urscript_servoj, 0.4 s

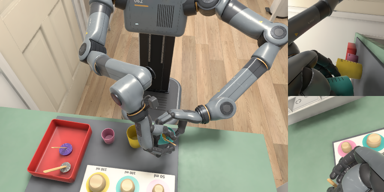R joints 62 13 -34 75 53 -76 94, 671 131 128, -20 80 -57, 82 -18 -55, 16, tips 17 29 124, 25 61 125, 6 63 124, -13 40 66. L joints 50 73 -73 102 16 27 12, 617 107 73, 67 -47 -57, 20 86 -48, 39, tips 17 -18 124, 26 -72 125, 6 -75 125, -15 -73 121. Torso joints 511. Camera 976 98 752, -60 -10 -79, -17 99 0
servoj([1.0857, 0.2224, -0.6015, 1.3171, 0.9272, -1.3329, 1.6337]) # right
rq_move(212) # right
set_thumb([0.017, 0.029, 0.124]) # right
set_index([0.025, 0.061, 0.125]) # right
set_middle([0.006, 0.063, 0.124]) # right
set_ring([-0.013, 0.040, 0.066]) # right
servoj([0.8640, 1.2731, -1.2697, 1.7823, 0.2826, 0.4626, 0.2049]) # left
rq_move(152) # left
set_thumb([0.017, -0.018, 0.124]) # left
set_index([0.026, -0.072, 0.125]) # left
set_middle([0.006, -0.075, 0.125]) # left
set_ring([-0.015, -0.073, 0.121]) # left
set_torso([0.511])

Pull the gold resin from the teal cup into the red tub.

servoj([1.0885, 0.2231, -0.6102, 1.3147, 0.9303, -1.3273, 1.6361]) # right
rq_move(250) # right
set_thumb([0.017, 0.036, 0.124]) # right
set_index([0.023, 0.051, 0.124]) # right
set_middle([0.006, 0.055, 0.124]) # right
set_ring([-0.013, 0.041, 0.066]) # right
servoj([0.8646, 1.2737, -1.2700, 1.7827, 0.2825, 0.4627, 0.2058]) # left
rq_move(191) # left
set_thumb([0.021, -0.059, 0.108]) # left
set_index([0.024, -0.048, 0.117]) # left
set_middle([0.006, -0.059, 0.120]) # left
set_ring([-0.014, -0.068, 0.120]) # left
